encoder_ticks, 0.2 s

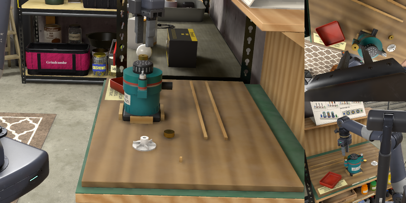R joints -56 25 58 0 97 168, 319 385 208, 0 -1 -100, 93 -37 0, 38. Torso joints 405. Camera 1040 -715 525, -50 79 -35, 84 54 3
1410,2334,2709,2047,3155,3956,38,405

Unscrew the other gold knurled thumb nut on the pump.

1409,2333,2742,2047,3123,3956,38,405
